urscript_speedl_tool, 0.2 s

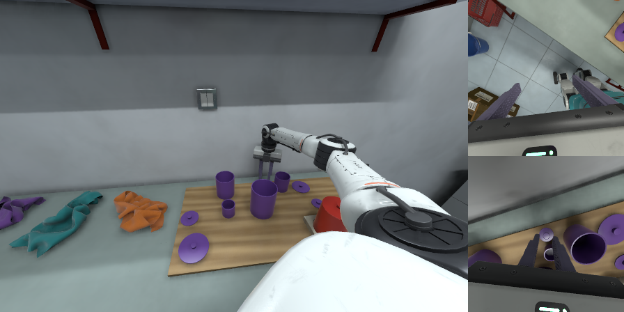R 160 515 642, 0 100 0, 95 0 -31, 32. L -394 170 -134, 0 100 0, 68 0 74, 128. Base. Head -47 31. Camera 580, 0 51 86, 100 0 0

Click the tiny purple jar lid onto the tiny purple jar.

speedl(in_tool([0.002, 0.001, 0.045, 0.00, 0.00, 0.00]), a=5) # right
rq_move(190) # right
speedl(in_tool([0.000, 0.000, 0.000, 0.00, 0.00, 0.00]), a=5) # left
rq_move(0) # left
set_base([0.000, 0.000, 0.00])
set_head([0.00, 0.00])
